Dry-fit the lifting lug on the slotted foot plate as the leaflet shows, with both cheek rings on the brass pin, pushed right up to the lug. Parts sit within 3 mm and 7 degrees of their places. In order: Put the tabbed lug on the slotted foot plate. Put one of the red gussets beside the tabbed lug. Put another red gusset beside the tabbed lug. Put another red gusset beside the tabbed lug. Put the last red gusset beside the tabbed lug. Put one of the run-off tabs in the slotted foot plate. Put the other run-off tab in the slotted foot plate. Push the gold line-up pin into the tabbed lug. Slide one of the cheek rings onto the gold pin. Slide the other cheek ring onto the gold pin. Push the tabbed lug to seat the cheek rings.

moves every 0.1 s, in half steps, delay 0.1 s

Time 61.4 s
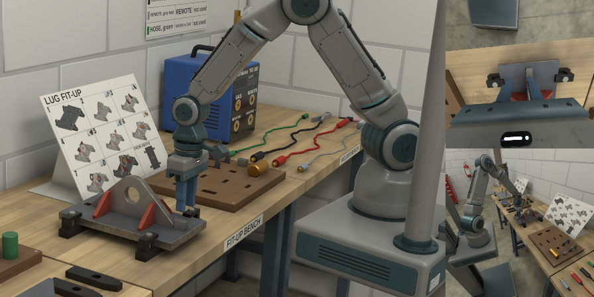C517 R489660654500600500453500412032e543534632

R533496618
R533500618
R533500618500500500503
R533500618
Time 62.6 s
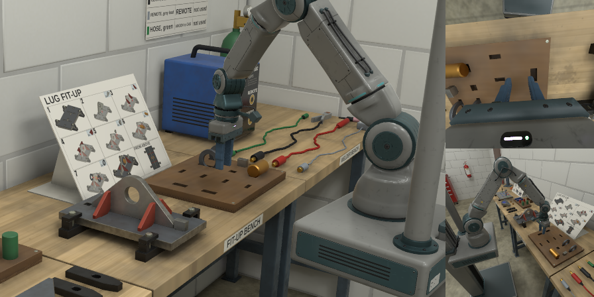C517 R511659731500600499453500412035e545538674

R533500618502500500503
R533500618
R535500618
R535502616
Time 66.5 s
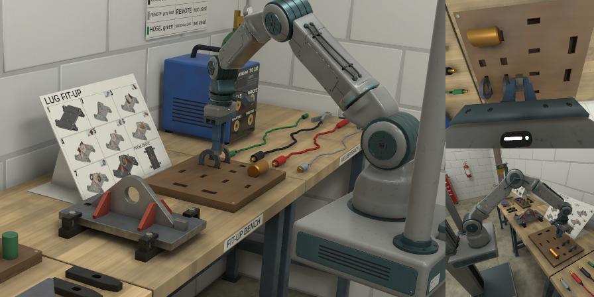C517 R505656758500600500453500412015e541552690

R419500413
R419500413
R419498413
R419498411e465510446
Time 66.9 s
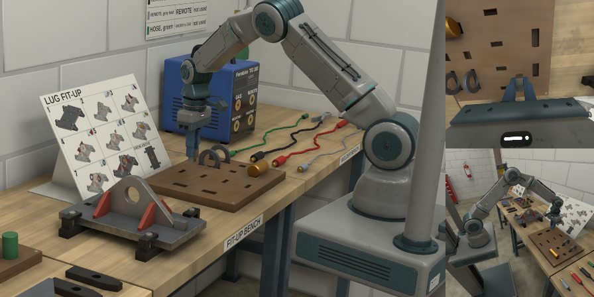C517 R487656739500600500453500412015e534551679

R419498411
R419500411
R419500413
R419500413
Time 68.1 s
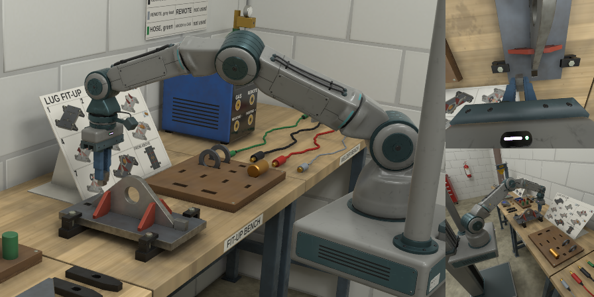C517 R433657682501600500453501412015e513573652

R480536480
R494526494
R500512500
hold
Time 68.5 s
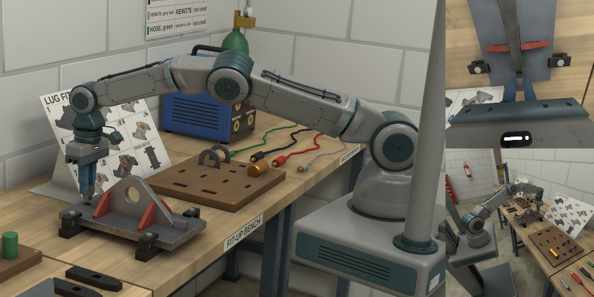C517 R428664676500600500453500412015e509582651

hold
hold
R502502500
R502504500
R502508500
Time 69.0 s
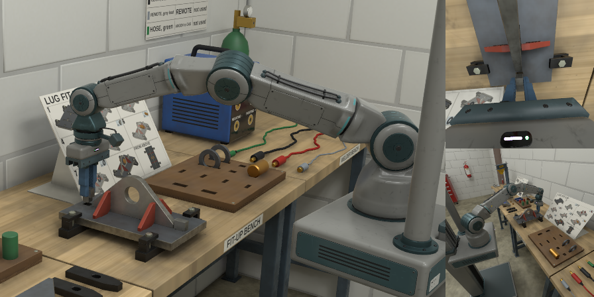C517 R428665676500600500453500412015e509582651

R502510500
R500510500
R500508500
R500508500
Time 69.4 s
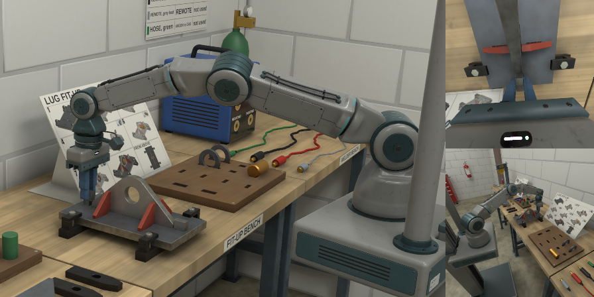C517 R428667676500600500453500412015e509583651

R502510500
R500510500
R500510500
hold
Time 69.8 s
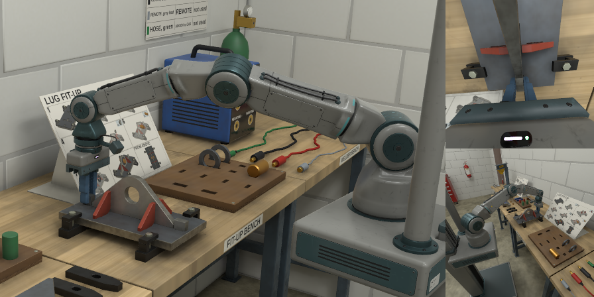C517 R428669676500600500453500412015e509584651

hold
hold
hold
R500502500500500498517
hold
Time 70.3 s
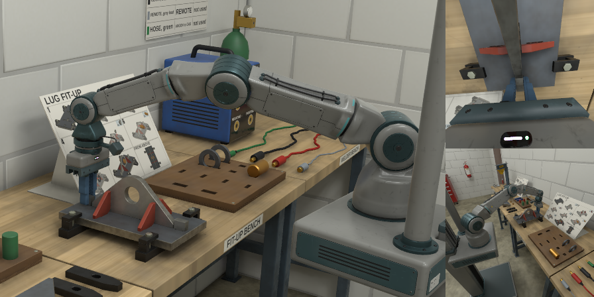C517 R428670676500600500453500412015e509584651

R500502502500500500500
hold
hold
hold
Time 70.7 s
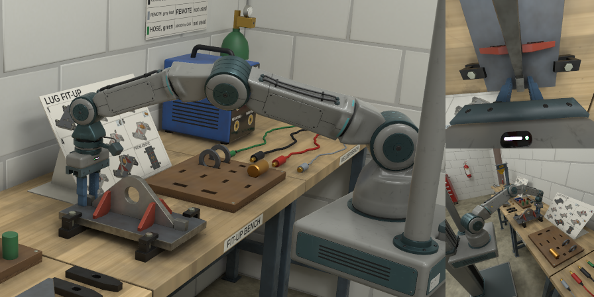C517 R428670676501600500453500412032e509585651

R500480498
R500462500
R502452500
R502448502
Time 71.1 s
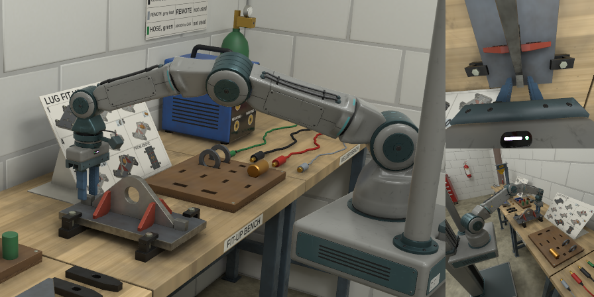C517 R428665676501600500453500412032e509583651

R508428506500504500500
R520412518500510500503
R551428541500520500500
R577460565500530500504
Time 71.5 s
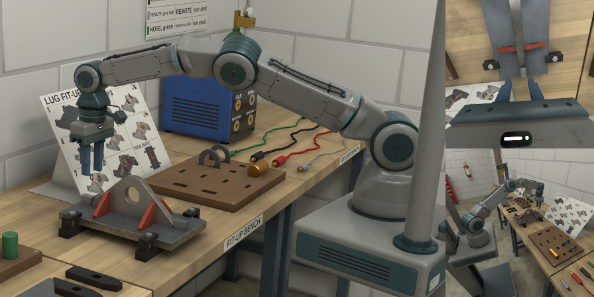C517 R431649679500600500448500414035e512574651

R591484577500536500500e542424503
R593496579500538500500
R591500577500538498500
R593500579500536498505
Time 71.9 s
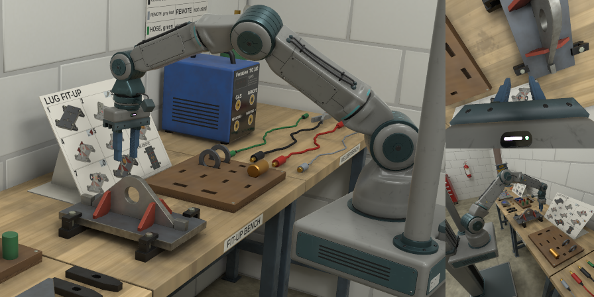C517 R451646695500600500427500431039e521557653

R593500581500536500500
R593500579500538500503
R591500579500538500500
R591500579500538500500
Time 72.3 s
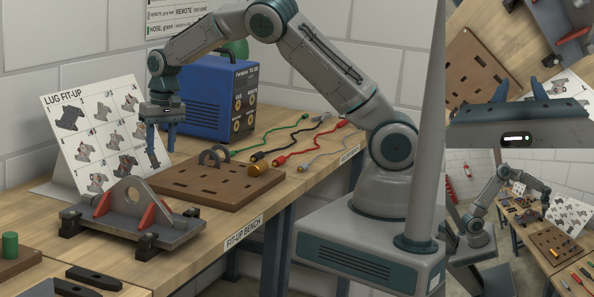C517 R471646712500600500411500454047e529548658

R593500579500538498500e520484526
R593498579500538498505e518488528
R591500579500538500500e520492534
R591500579500536500503e520494538
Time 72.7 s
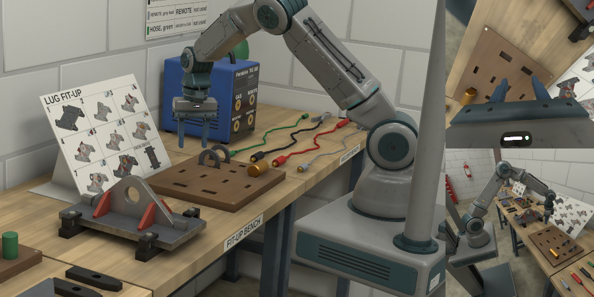C517 R491646729500600500402500482052e534544664

R593500579500536500500e518496540
R593500579500538500500
R591500579500538500500
R591500579500536498505
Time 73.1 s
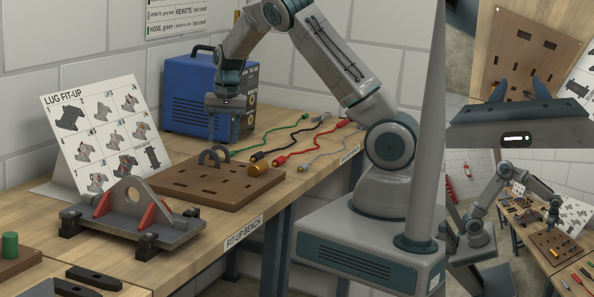C517 R512646746500600500401500510055e539543673

R591500579500538498500
R591504577500538500500
R583524571502534500500
R569548559502528500500e501538554
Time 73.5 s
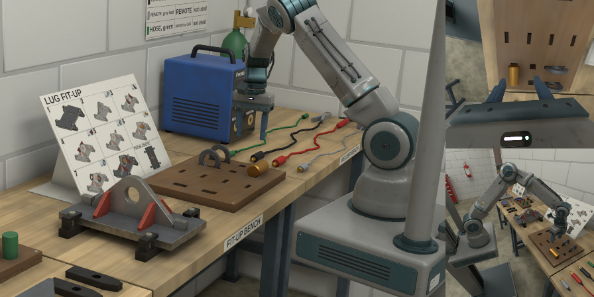C517 R529646761500600499406500535060e543546685

R540564536500516500500
R514568516500506500503
R502552502
R500532500
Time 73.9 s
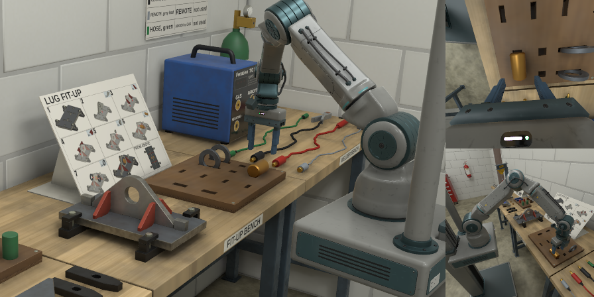C517 R539659770500600499412500547063e542554695

R500514500
hold
hold
R500498498
R500502498
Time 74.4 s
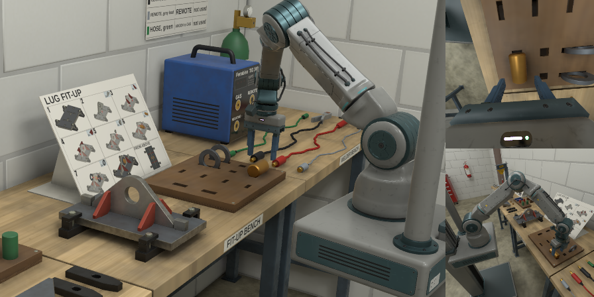C517 R539663770500600500412500547063e542556696

R502516500
R502530502
R502540502
R500540502502500500500
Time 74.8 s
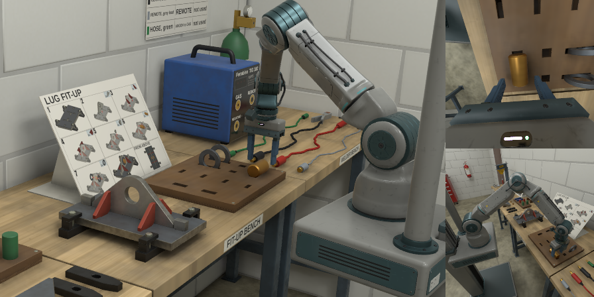C517 R540668770500600500412500547063e541557697

R500530500
R500518500
R502508500
R500502500
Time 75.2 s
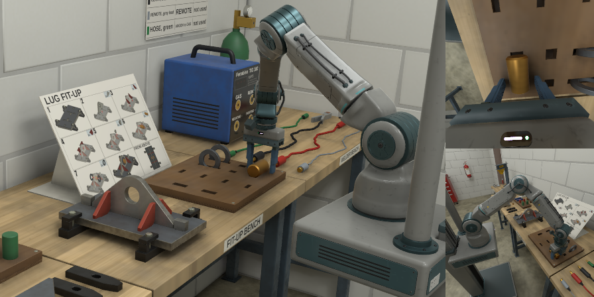C517 R540674770500600500412500547063e540560699

hold
R500500500500500500460
R500500500500500500460
R500500500500500500460
R500498500500500500490
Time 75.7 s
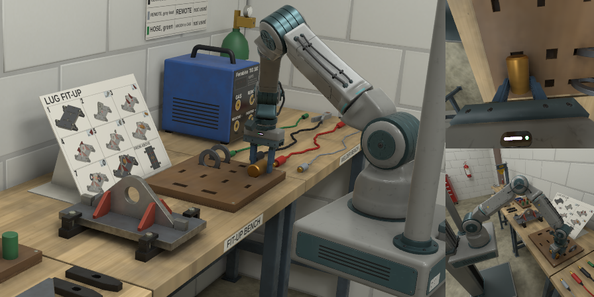C517 R540674770500600500412500547040e540561700

R500498500500500500490
R500498500500500500490
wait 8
R498494500
R498488500
R500480500
R502474498
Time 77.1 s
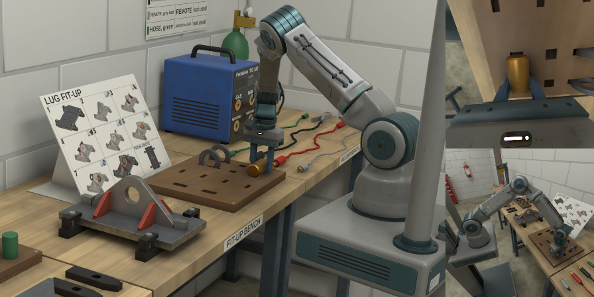C517 R540674770500600500412500547040e540560699

R502464498
R498452494
R484438478
R465432456e491462446
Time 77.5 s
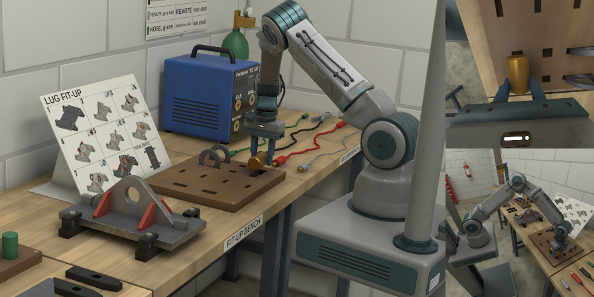C517 R540668770500600501412500547040e541556697

R445452431
R431478413
R427494407498500500500
R427496407
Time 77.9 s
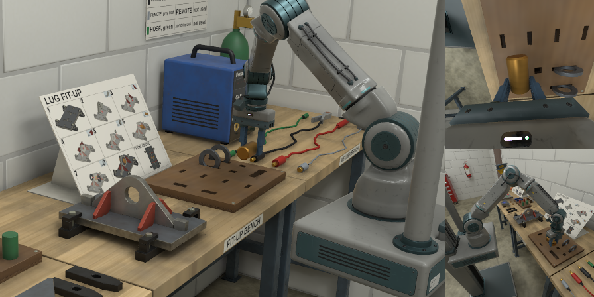C517 R528657756500600501412500547040e538549683

R427496405
R427496405
R429496405e481496432
R427494407
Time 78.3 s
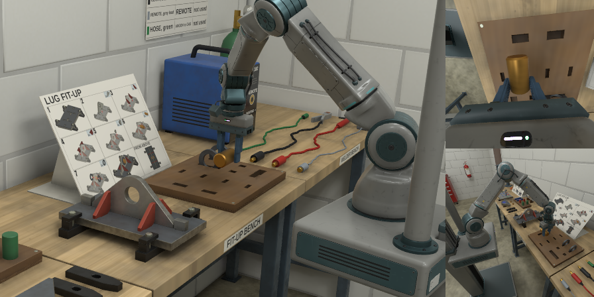C517 R512657736500600501412500547040e534545668

R427496407498500500500
R427496407
R429496407
R429494407
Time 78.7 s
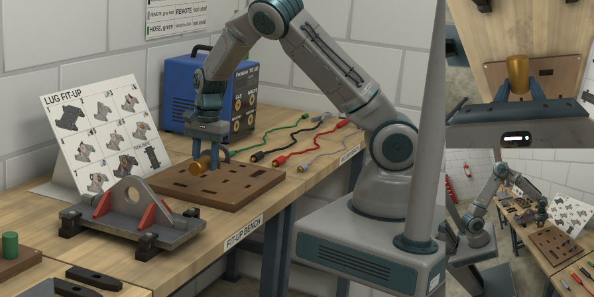C517 R498657718501600500412500547040e531545653

R427494407
R427496409e485518442
R429498409
R433498413498500502500
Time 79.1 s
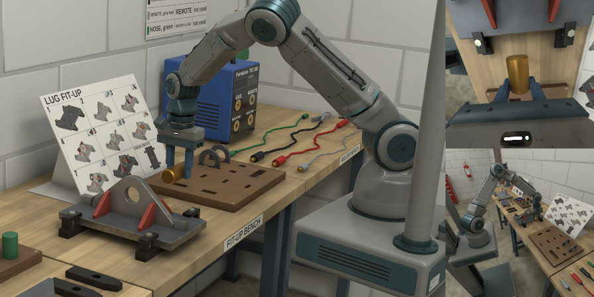C517 R482657698500600500412500547040e528548640

R445502425
R457504441
R474506460
R486506476
